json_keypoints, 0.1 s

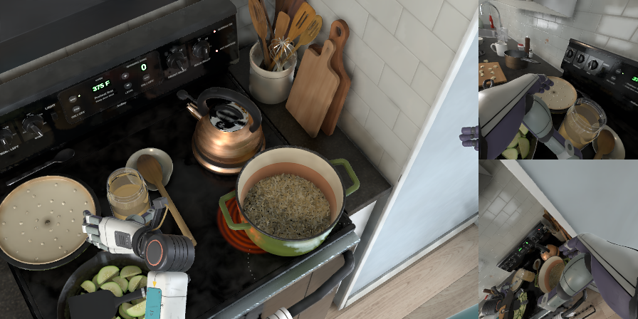R 465 -38 414, -16 94 -29, 95 7 -30, 93, tips 15 -10 122, 21 103 119, 4 105 123, -13 105 119, -28 101 98. L 431 654 181, 77 11 -63, 15 -99 0, 93, tips 15 25 115, 21 -118 110, 4 -120 114, -13 -120 110, -29 -115 87. Camera -179 405 1330, 55 0 -84, 3 -100 2
{"right": {"points": [484.9, -151.1, 448.5, 411.4, -42.1, 430.9, 518.9, -33.8, 396.7], "thumb": [14.8, -9.7, 122.0], "index": [21.3, 103.4, 119.1], "middle": [3.9, 105.1, 122.9], "ring": [-12.6, 105.4, 119.5], "little": [-28.4, 101.5, 98.4]}, "left": {"points": [339.0, 640.5, 256.5, 439.4, 598.2, 180.8, 422.9, 710.1, 180.9], "thumb": [14.9, 25.5, 114.8], "index": [21.2, -118.1, 109.5], "middle": [4.0, -120.3, 113.7], "ring": [-12.6, -120.5, 109.7], "little": [-29.0, -115.4, 87.3]}}

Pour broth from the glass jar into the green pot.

{"right": {"points": [485.8, -151.0, 448.2, 412.3, -42.0, 430.6, 519.8, -33.6, 396.5]}, "left": {"points": [342.7, 640.2, 253.8, 443.2, 597.9, 178.2, 426.7, 709.8, 178.2], "thumb": [15.0, 25.1, 114.6], "index": [21.2, -117.9, 109.6], "middle": [3.9, -120.4, 113.7], "ring": [-12.6, -120.9, 109.7], "little": [-29.4, -115.8, 87.4]}}
